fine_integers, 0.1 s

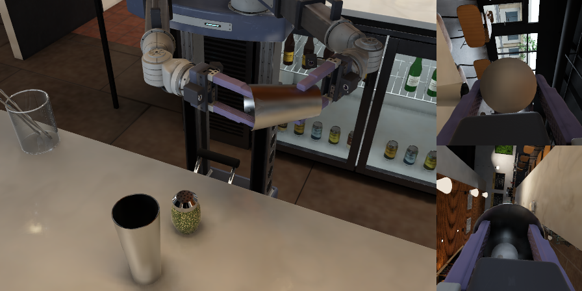R 740 453 1451, 22 97 0, 1 -1 -100, 48. L 684 524 1450, 96 -30 0, 1 1 100, 63. Camera 1365 682 1907, -70 -34 -63, -43 90 -1
74005,45286,145128,-15669,1661,-1896,4823,68430,52357,145044,13329,9939,9756,6336

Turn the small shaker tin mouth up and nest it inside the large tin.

73979,45184,145058,-15688,1714,-1809,5763,68495,52292,145157,13303,9900,9877,5399
